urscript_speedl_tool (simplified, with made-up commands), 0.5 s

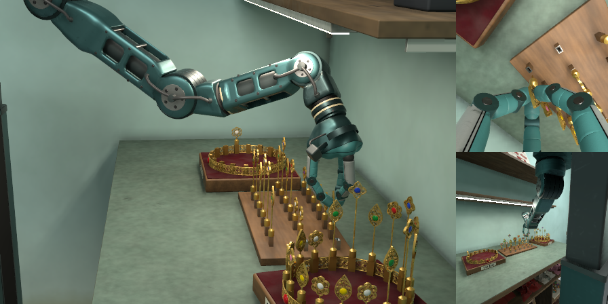R 207 417 1125, 9 100 4, -48 1 88, 0, tips 0 -7 152, 9 5 152, -6 4 152. Base. Camera 534, 0 28 96, 100 -1 0

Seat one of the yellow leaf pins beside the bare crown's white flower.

speedl(in_tool([0.031, 0.071, -0.075, 0.01, -0.45, 0.59]), a=5)
rq_move(255)
set_thumb([0.000, 0.000, 0.000])
set_index([0.000, -0.002, 0.000])
set_middle([0.000, 0.000, 0.000])
set_base([0.000, 0.000, 0.000])
